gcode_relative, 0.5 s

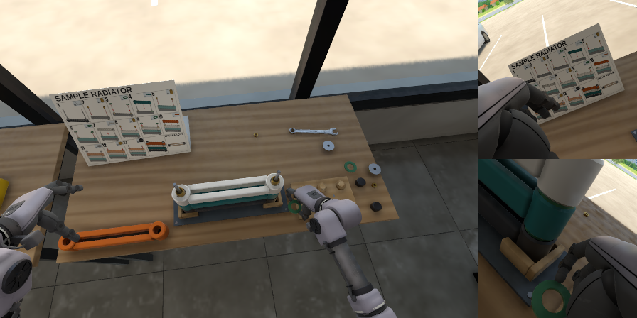R 361 -279 40, -4 14 -99, 99 13 -2, 27, tips 15 17 109, 23 75 110, 5 44 69, -11 40 61, -27 38 55. L 450 311 336, 0 -20 -98, -100 0 0, 96, tips 15 12 123, 26 -105 124, 5 -106 125, -16 -106 122, -40 -102 103. Base. Head -17 64. Camera 219 -18 874, 42 -13 -90, -30 -96 0

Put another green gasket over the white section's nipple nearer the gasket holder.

T1 G91 G1 X23.2 Y11.2 Z111.2 A6.8 B2.0 C2.4 S12.4
T1 M100 (thumb) 0.0 1.6 -0.6
T1 M100 (index) 0.0 -1.6 -1.1
T1 M100 (middle) 0.0 0.1 -4.5
T1 M100 (ring) -0.1 1.2 -2.4
T1 M100 (little) -0.3 1.1 -2.3
